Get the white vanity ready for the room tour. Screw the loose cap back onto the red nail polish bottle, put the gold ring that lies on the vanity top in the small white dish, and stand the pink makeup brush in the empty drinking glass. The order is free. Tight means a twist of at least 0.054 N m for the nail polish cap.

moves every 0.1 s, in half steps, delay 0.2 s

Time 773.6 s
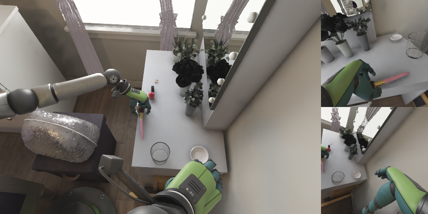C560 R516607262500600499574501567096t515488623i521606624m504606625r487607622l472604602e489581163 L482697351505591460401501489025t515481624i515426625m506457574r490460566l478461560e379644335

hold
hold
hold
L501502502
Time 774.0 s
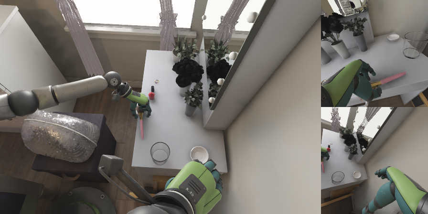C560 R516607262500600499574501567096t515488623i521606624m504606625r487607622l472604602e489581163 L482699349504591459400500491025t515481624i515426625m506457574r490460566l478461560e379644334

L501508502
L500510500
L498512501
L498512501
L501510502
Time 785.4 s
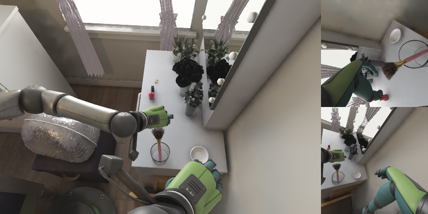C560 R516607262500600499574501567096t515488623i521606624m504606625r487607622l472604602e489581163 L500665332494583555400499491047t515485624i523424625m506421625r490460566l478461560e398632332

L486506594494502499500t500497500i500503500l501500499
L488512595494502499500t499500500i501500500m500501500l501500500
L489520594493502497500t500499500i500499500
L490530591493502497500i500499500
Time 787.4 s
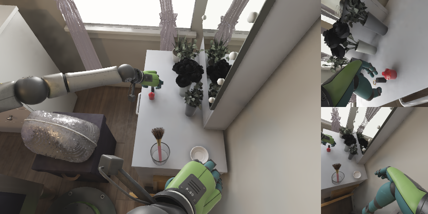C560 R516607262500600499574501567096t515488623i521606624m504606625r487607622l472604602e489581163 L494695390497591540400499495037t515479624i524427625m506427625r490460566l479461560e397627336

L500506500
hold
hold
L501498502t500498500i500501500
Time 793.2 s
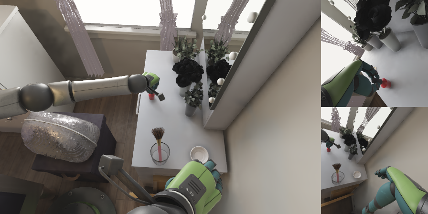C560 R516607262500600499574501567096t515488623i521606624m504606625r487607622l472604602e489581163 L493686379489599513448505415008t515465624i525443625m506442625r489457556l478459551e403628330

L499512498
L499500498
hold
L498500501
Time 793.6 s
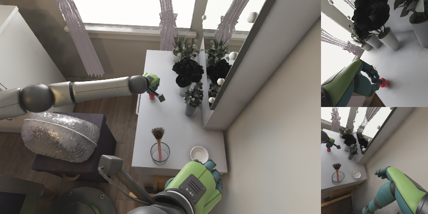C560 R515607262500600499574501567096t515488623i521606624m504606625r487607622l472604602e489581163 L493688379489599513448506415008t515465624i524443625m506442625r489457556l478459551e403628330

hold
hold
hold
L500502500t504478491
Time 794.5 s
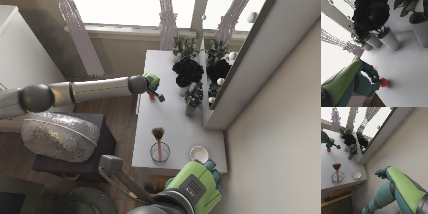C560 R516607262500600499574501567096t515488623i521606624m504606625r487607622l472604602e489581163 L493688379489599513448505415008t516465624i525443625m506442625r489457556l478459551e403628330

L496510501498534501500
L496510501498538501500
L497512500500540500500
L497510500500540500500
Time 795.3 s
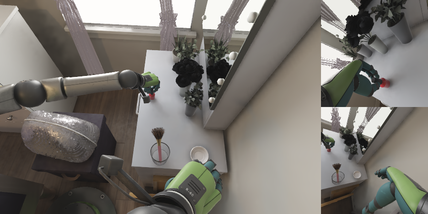C560 R516607262500600499574501567096t515488623i521606624m504606625r487607622l472604602e489581163 L493688379495598517417506445008t516465623i525442625m506442625r489457556l478459551e392631337

L496512501500540503500
L496510501498540501500
L496510501500540500500
L496512501500540500500
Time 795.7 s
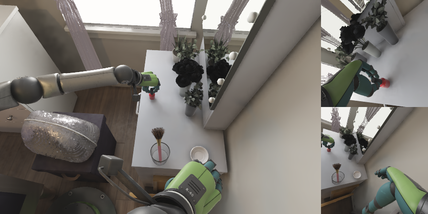C560 R515607262500600499574501567096t515488623i521606624m504606625r487607622l472604602e489581163 L493688379500598518403505474008t516465623i523442625m506442625r489457556l478459551e389630340

L497512502500540503500
L497512502500540503500
L497512500501540502500
L496512501500540500500
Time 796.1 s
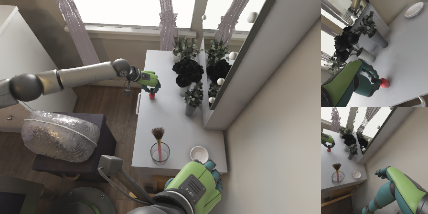C560 R515607262500600499574501567096t515488623i521606624m504606625r487607622l472604602e489581163 L493688379505598517400504504008t516465624i523442625m506442625r489457556l478459551e391628340

L497512500500534500500
L497512500500520500500
hold
Lt501479492m500511495
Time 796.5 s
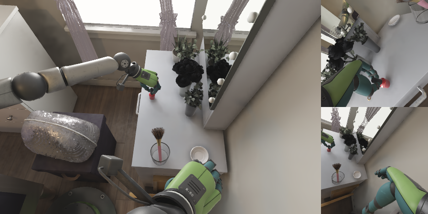C560 R515607262500600499574501567096t515488623i521606624m504606625r487607622l472604602e489581163 L493688379509598515404505527008t516465624i523442625m506442625r489457556l478459551e396624339

hold
hold
Ri498500500m500487500r500495501
Ri496500500m500461491r500472499l501485506
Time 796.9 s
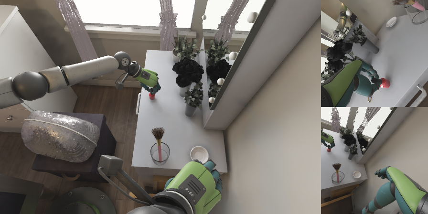C560 R515607262500600499574501567096t515488623i521606624m504606625r487607622l472604602e489581163 L493688379510598515405505530008t516465624i523442625m507442625r489457556l478459551e397624339

Ri495500500m501444468r501440477l505454502
Rm502456454r502443452l507438477
Ri498500500m502479462r506470449l506455454
Rm501495481r502494471l504484459
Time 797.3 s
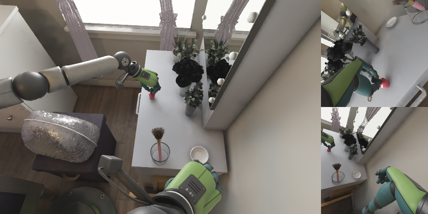C560 R515607262500600499574501567082t515488623i517606624m505564613r484570618l473583609e489581163 L493688379510598515405505530008t516465624i523442625m507442625r489457556l478459551e397624339

Rr500500490
Rm500500498r500500497l501500495
Rl501501498e499492498
Re497474492 Lt500479492i498513495
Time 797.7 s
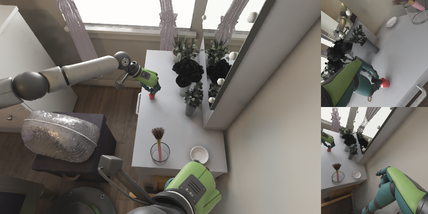C560 R515607262500600499574501567072t515488623i515605624m506543575r491540568l478538561e489581163 L493688379510598515405505530008t516465624i523442625m507442625r489457556l478459551e397624338

Re493458490
Re493450490
R500502503e491450491
Re491450494
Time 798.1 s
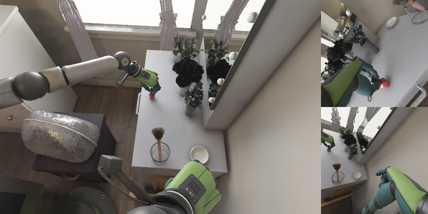C560 R515607262500600499574501567072t515488623i515606624m506543574r490540567l479539560e488576162 L493688379510598515405505530008t516465624i523442625m507442625r489457556l478459551e397624338

Re489450495
Re489458498
hold
hold
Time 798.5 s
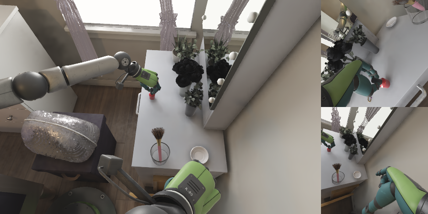C560 R515607262500600499574501567072t515488623i515606624m506543574r490540566l479539560e486565161 L493688379510598515405505530008t515465624i523442625m507442625r489457556l478459551e397624338

hold
hold
R502500503499498498500
R505502506498494494500
R507504513497492490500
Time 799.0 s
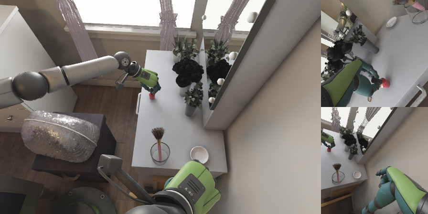C560 R515607262500600499574501567072t515488623i515606624m506543574r490540566l479539560e485563161 L493688379510598515405505530008t515465624i523442625m507442625r489457556l478459551e397624338

R507504517497488485500
R508502521496484481500
R509502526495482476500
R509502530494480472500
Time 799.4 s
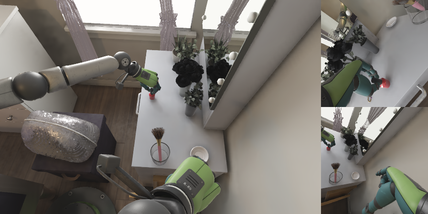C560 R517608265507600498570497572072t515488623i515606624m506543574r490540566l479539560e486563163 L493688379510598515405505530008t515465624i523442625m507442625r489457556l478459551e397624338

R509502533493478470500
R508500539494474467500
R507496547495472462500
R503494552495472459500
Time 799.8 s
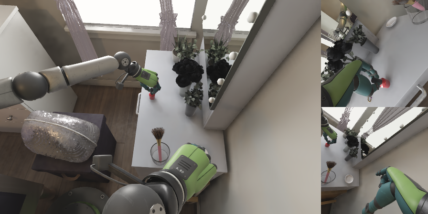C560 R520608272530595496554487583072t515488623i515606624m506543574r490540566l479539560e487563168 L493688379510598515405505530008t515465624i523442625m507442625r489457556l478459551e397624338

R501492556497470458500
R497486561500468458500
R492482565501466457500
R483480569501466457500e501498532
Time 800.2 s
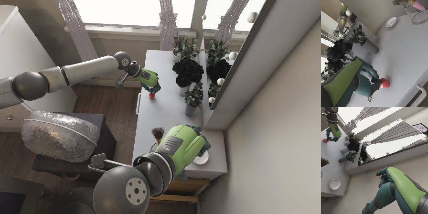C560 R521606282554584501532478592072t515488623i515606624m506543574r490540566l479539560e488563173 L493688379510598515405505530008t515465624i523442625m507442625r489457556l478459551e397624338

R474480570503464456500e499494533
R467480573504462458500e501498532
R455484574504458458500e500502534
R444488573503454456500e499502533 Lt501480493i498512496m499512494
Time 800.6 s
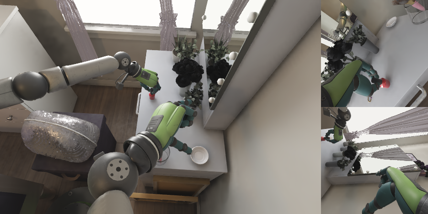C560 R518600299578559522494472596072t515488623i515606624m506543574r490540566l479539560e488563182 L493688379510598515405505530008t515465624i523442625m507442625r489457556l478459551e397624338

R433494568501452457500e499504533
R422504566498450457500e499504536
R411514562494448457500e497504537
R407526552490446455500e497502537
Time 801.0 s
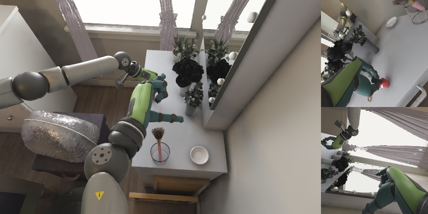C560 R507597314581536546460478589072t515488623i515606624m506543574r490540566l479539560e488563188 L493688379510598515405505530008t515465624i524443625m507442625r489457556l478459551e397624338

R401538544486444453500e495504538
R400552535483446453500e495504538
R402562524480446452500e494504539
R411572513478448452500e493504537
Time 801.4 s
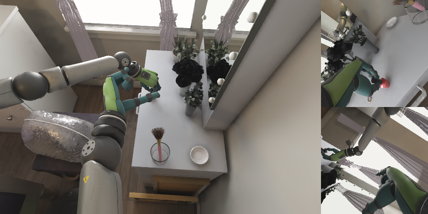C560 R486601326566516574425504566072t515488623i515606624m506543574r490540566l479539560e487563196 L493688379510598515405505530008t515466624i524443625m507442625r489457556l478459551e397624338

R418582503475450449500e491506539
R430590496474452447500
R442594488473454446500e490506537
R457596482472458444500e488506538
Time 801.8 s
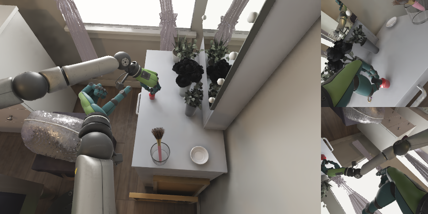C560 R465616330537511592414542530072t515488623i515606624m506543574r490540566l479539560e485564204 L493688379510598515405505530008t515466624i524443625m507442625r489457556l478459551e397624338

R471600477469458436500e487506539 Lt502479492
R489590478471462437500e485506538
R503580480474466437500e487506537
R513570483479470436500e484506536
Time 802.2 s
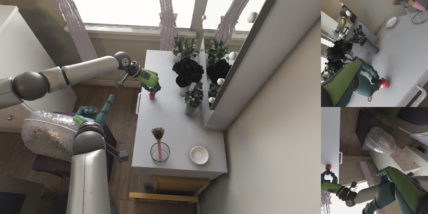C560 R454639326511522597441580488072t515488623i515606624m506543574r490540566l479539560e482565215 L493688379510598515405505530008t515466624i524443625m507442625r489457556l478459551e397624338

R523556488483474438500e485504533
R530548491484476437500e483504535
R535538494487478438500e482504533
R538528497490480438500e483504532
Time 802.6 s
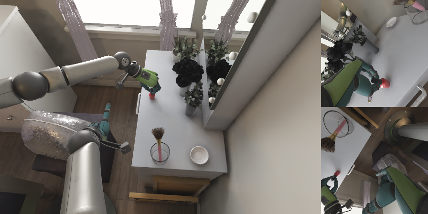C560 R456652323503533594482593468072t515488623i515606624m506543574r490540566l479539560e479566220 L493688379510598515405505530008t515465624i524443625m507442625r489457556l478459551e397624338

R540518498490480435500e484506529
R541510495492482434500e484508526
R540504491494484433500e486508525
R538498485495486435500e488508521
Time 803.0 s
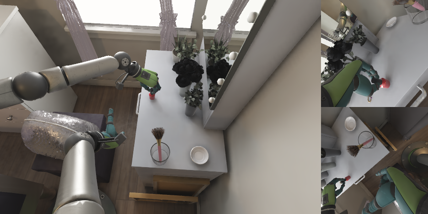C560 R464659321505539592532587461072t515488623i515606624m506543574r490540566l479539560e476567227 L493688379510598515405505530008t515465624i524443625m507442625r489457556l478459551e397624338

R535494480495490439500e490510517
R528490474495494445500e492510513
R523486474495496449500e495510511
R517484473496496456500e496510508
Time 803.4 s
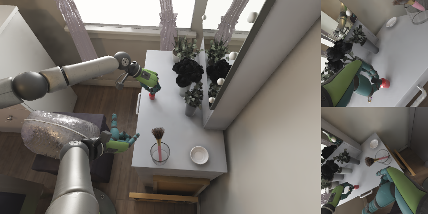C560 R473659318514539591572559463072t515488623i515606624m506543574r490540566l479539560e474569231 L493688379510598515405505530008t515465624i524443625m507442625r489457556l478459551e397624338

R514484472496498461500e497508507 Lt503479492
R511484475499498464500e497508507
R508486477499498468500e498510504
R505486479498500474500e500508503
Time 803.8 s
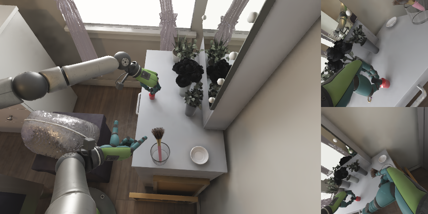C560 R477655312524536590589530464072t515488623i515606624m506543574r490540566l479539560e473570232 L493688379510598515405505530008t515465624i524443625m507442625r489457556l478459551e397624338

R504486482498500477500e500506503
R503488483500500480500e500504503
R501490487501500484500e500504503
R500492490501500487500e500504503
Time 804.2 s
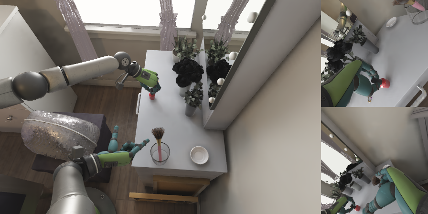C560 R478651307530531590593510465072t515488623i515606624m506543574r490540566l479539560e473572233 L493688379510598515405505530008t515465624i524443625m507442625r489457556l478459551e397624338

R501494492499500491500e500502500
R501498494499500496500
hold
hold
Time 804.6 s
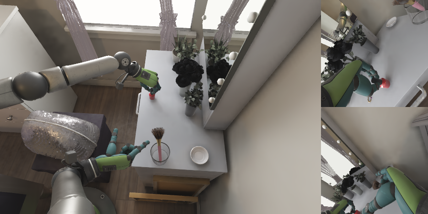C560 R479649304533528590594500466072t515488623i515606624m506543574r490540566l479539560e473572233 L493688379510598515405505530008t515465624i524443625m507442625r489457556l478459551e397624338

hold
R501500502
hold
R502500503
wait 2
Rt500501500i500499500 L498480497500494503500t504479492m499512493
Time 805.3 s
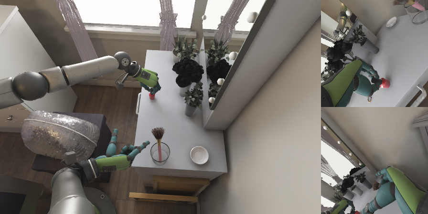C560 R479649304533528590594500466072t515488623i515606624m506543574r490540566l479539560e473572233 L493688379510598515405505530008t515465624i524443625m507442625r489457556l478459551e397624338

Rt500506502i500494502 L496452491500486503500
Rt500511501i500489501 L498440480500468500500
Rt500515501i500485501 L497446465498452501500e444524521
Ri500489500 L498454460497444500500
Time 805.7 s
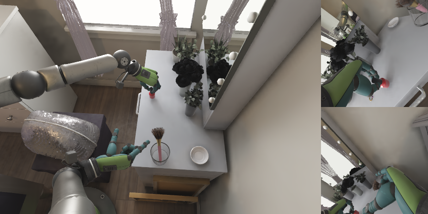C560 R479649305533528590594500466069t515490624i515603624m506543574r490540566l479539560e473572233 L493684378508599515403504525009t516466624i524443625m507442624r489457556l478459551e392625341

Rt500510500i500489500 L496452456497436500500
Rt500504500i500499500 L495454452496430501500
Rt500500499i499500500 L495454449497424502500
Rt500503500i500496500 L497450441497412502500
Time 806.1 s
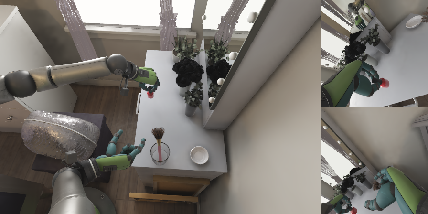C560 R479649305533528590594500466045t515505625i515587626m506543574r490540566l479539560e473572233 L491673370501599517401503485009t516466624i524443625m507442624r489457556l478459551e383629345

Rt500504500i500496500 L496448436497406500500
Rt500505500i500496500 L494446433497402500500
Rt500504500i500498500 L492448431497400502500
Rt500510499i501488499m500500499r500500498l500500499 L493450429495400504500e593470430
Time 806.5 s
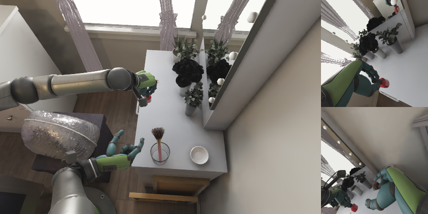C560 R479649305533528590594500466039t515509624i515583626m506543574r490540566l479539560e473572233 L489663358492599512428503430009t516466624i524443625m507442624r489457556l478459551e390632338

Rt500499500i500499500r500500499 L498454432496414501500e580450450
Rt500499500i500502500m500500501 L504464448497444500500t501479492i498512495m499511494e551416502
Rm500500501 L497482475498468504500e524402540
Rl500500501 L489494495498478504500e511426532
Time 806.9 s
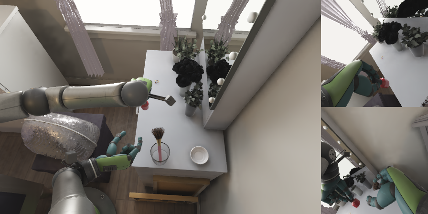C560 R479649305533528590594500466031t515515624i515577625m506544574r491540565l479539559e473572233 L488651342489599502495501400009t516466624i524443625m507442624r489457556l478459551e410621327

L494494492497480502500e511450512
L499490486497484502500e515454504
L498490487498484501500e514452502
L498490487497482500500e513456501
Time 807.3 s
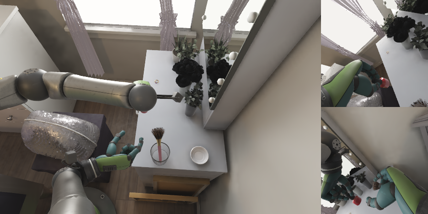C560 R479649305533528590594500466033t515514624i515580625m506543575r491540565l479539560e473572233 L487649339487599500512501401008t516466624i525443625m506442624r489457556l478459551e412608331

L498490487497482500500e512462496
L498490487498484501500e513464493
L499492488498484501500e514466492
L499490486500482500500e513466491
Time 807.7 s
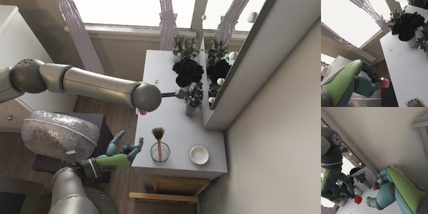C560 R479649305533528590594500466033t515514624i515580625m506543575r491540565l479539560e473572233 L486648337487599498523501403008t516466624i525443625m506442624r489457556l478459551e414602332

L495482469499462498500e524442475
L492472449497436500500e538416453
L492466441497424500500e540414439
L491464443500426500500e533428439
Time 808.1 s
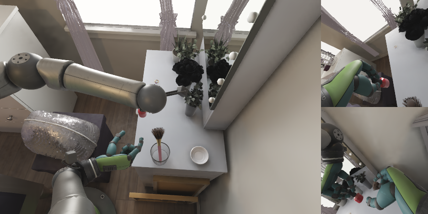C560 R479649305533528590594500466033t515514624i515580625m506543575r491540565l479539560e473572233 L485645333488599495541500409008t516466624i525443625m506442624r489457556l478459551e418592329

L492468451500434500500e522448449
L493476460497446500500e515464462
L494484472497464500500e508480477
L498492487498484501500e505492489
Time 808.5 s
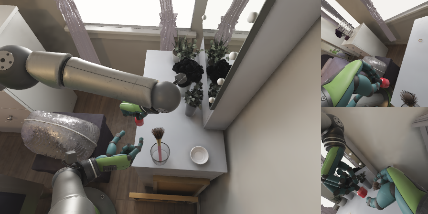C560 R479649305533528590594500466033t515514624i515580625m506543575r491540565l479539560e473572233 L484638321494599491582500442008t516466624i525443625m506442624r489457556l478459551e424577317

hold
hold
Lt502478492m499510495
hold
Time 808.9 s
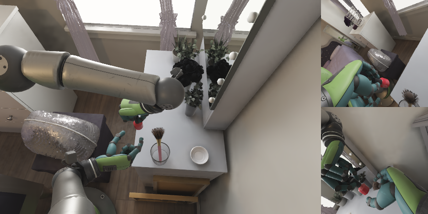C560 R479649305533528590594500466033t515514624i515580625m506543575r491540565l479539560e473572233 L483636317496599489590499456008t516466624i525443625m506442624r489457556l478459551e426574314

hold
R499500498
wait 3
R509500523e503514498
R518502546t500503500i500497500e503522500
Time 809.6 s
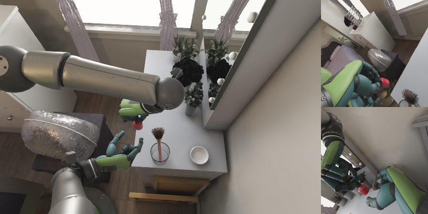C560 R479649304533528590594500466033t515514624i515580625m506543575r491540565l479539560e473572233 L483636317495599489590499456008t516466624i525443625m506442624r489457556l478459551e426574314

R521502554t500504500m500500499l500500499e499522506 L500500500
R516500545t501511499i501489499m500500497r500500499l500500498e497516507
R509500526t500501500i500498500m500500499r500500501l500499500
Rt499499500m500500501l500500501
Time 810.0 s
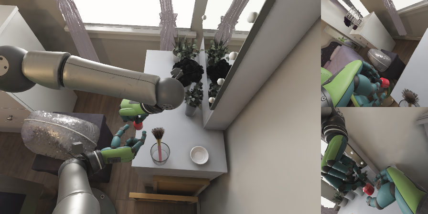C560 R482649313533528590594500466029t515517624i515577625m506544574r491540565l479539559e473577234 L483636317495599489590499456008t516466624i525443625m506442624r489457556l478459551e426574314

hold
Rt500502500i500497500
Rt500504500i500495500
Rt500504500i500495500
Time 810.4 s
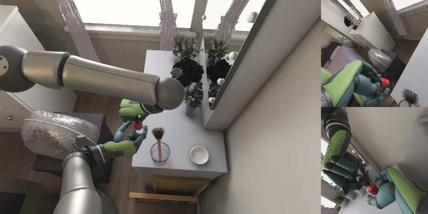C560 R483649315533528590594500466027t515518624i515576625m506543574r491540566l478539560e473577234 L483636317495599489590499456008t516466624i525443625m506442624r489457556l478459551e426574314

Rt500504500i500495500
Rt500503500i500495500
Rt500503500i500495500
Rt500504500i499500500
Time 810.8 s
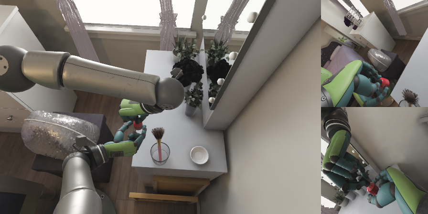C560 R483649315533528590594500466020t515522624i516570626m506543574r491540566l478539560e473577234 L483636317495599489590499456008t516466624i525443625m506442624r489457556l478459551e426574314

Rt500501500i500498499 Li496512495
Rt500508498i501489497m500500499r500500498l501500499
Rt501516496i502480494m500500497r500500497l501500497
Rt502522493i503477492
